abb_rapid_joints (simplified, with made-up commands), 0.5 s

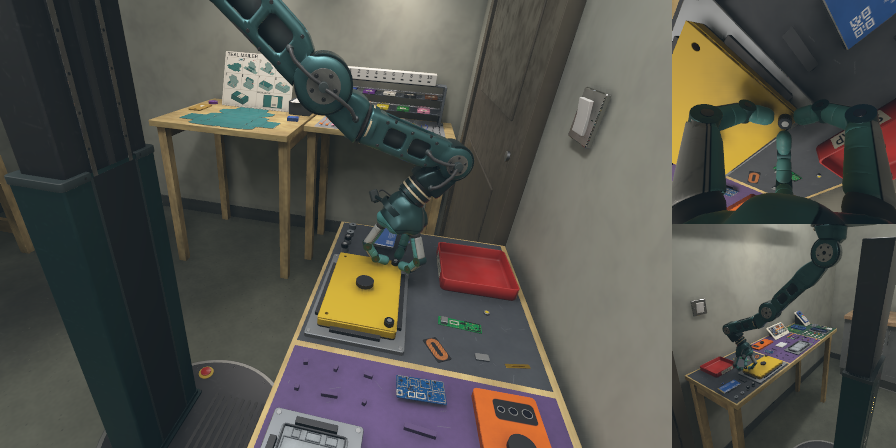R joints -14 39 32 -1 -111 -2, 475 95 871, 0 0 -100, 96 27 0, 26, tips 0 -21 136, 18 11 136, -19 11 136. Torso joints 829. Base. Camera 463 -559 1305, -16 86 -48, 98 21 6
MoveAbsJ [-13.9,39.0,32.0,-1.2,-111.2,-1.5], v10, fine, tool0;
g_MoveTo 25.9;
Set_thumb [0.0,-21.2,136.0];
Set_index [18.3,10.6,136.2];
Set_middle [-18.5,10.7,136.4];
Set_torso [828.5];
Set_base [0.0,0.0,0.0];

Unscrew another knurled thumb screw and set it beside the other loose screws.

MoveAbsJ [-13.9,38.9,32.1,-1.3,-111.2,-1.9], v10, fine, tool0;
g_MoveTo 15.7;
Set_thumb [0.0,-16.2,136.0];
Set_index [14.3,8.6,136.2];
Set_middle [-14.4,8.6,136.3];
Set_base [0.1,0.0,0.0];
